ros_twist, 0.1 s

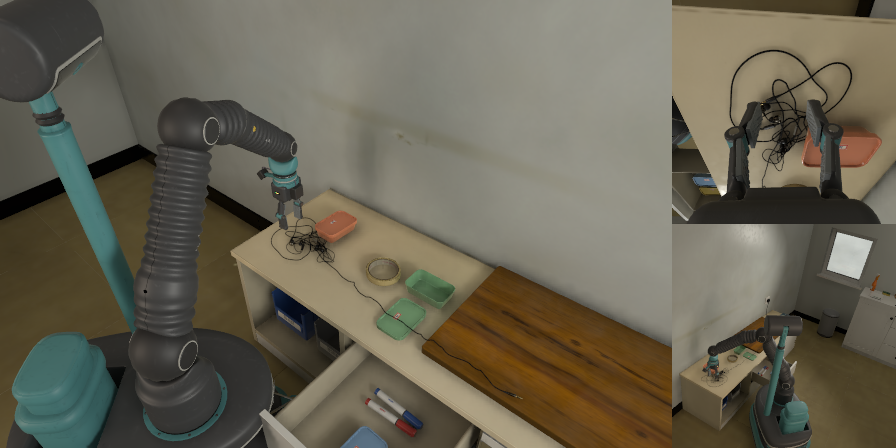R 276 504 461, 0 0 -100, 64 77 0, 50. Camera 399 -596 1282, 0 79 -61, 100 -4 -4

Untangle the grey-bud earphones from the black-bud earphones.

twist: {linear: {x: -0.007, y: -0.005, z: -0.005}, angular: {x: 0.00, y: 0.00, z: 1.34}}
gripper: {position: 0.010}
